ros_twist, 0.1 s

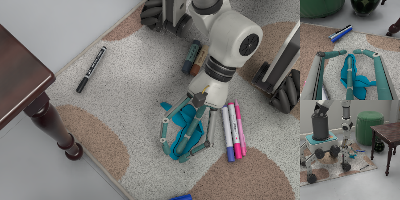R 467 56 32, 72 6 -69, -27 -89 -36, 24, tips 0 -19 199, 17 10 200, -14 7 199. Base. Camera 662 149 916, -27 -23 -93, -60 80 -2

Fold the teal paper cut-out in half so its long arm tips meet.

twist: {linear: {x: -0.001, y: -0.002, z: 0.011}, angular: {x: 0.02, y: -0.04, z: 0.00}}
gripper: {position: 0.039}
thumb: {thumb_x: 0.000, thumb_y: 0.000, thumb_z: 0.000}
index: {index_x: 0.000, index_y: 0.000, index_z: 0.000}
middle: {middle_x: -0.007, middle_y: 0.013, middle_z: 0.007}
cmd_vel: {linear: {x: 0.000, y: 0.000}, angular: {z: 0.00}}
